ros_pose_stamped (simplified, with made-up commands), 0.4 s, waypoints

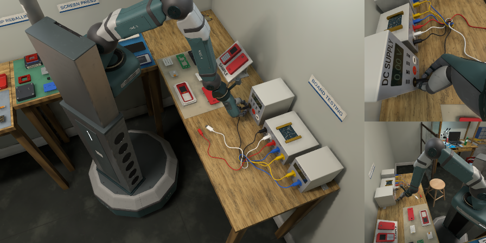R 328 -507 845, 78 -28 -56, -62 -51 -59, 5, tips 15 32 124, 16 61 125, 6 43 71. Base. Camera -467 -771 1908, 45 35 -83, 59 -81 -2
pose: {position: {x: 0.3277, y: -0.5074, z: 0.8455}, orientation: {x: -0.741, y: 0.482, z: -0.455, w: 0.105}}
gripper: {position: 0.0053}
thumb: {thumb_x: 0.0154, thumb_y: 0.0321, thumb_z: 0.1244}
index: {index_x: 0.0157, index_y: 0.0614, index_z: 0.1251}
middle: {middle_x: 0.0064, middle_y: 0.0434, middle_z: 0.0707}
base: {forward: 0.0000, left: 0.0000, turn_left: 0.000}

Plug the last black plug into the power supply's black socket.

pose: {position: {x: 0.3252, y: -0.5056, z: 0.8450}, orientation: {x: -0.751, y: 0.462, z: -0.463, w: 0.094}}
gripper: {position: 0.0061}
thumb: {thumb_x: 0.0155, thumb_y: 0.0323, thumb_z: 0.1244}
index: {index_x: 0.0153, index_y: 0.0613, index_z: 0.1255}
middle: {middle_x: 0.0064, middle_y: 0.0443, middle_z: 0.0776}
base: {forward: -0.0003, left: 0.0000, turn_left: -0.001}
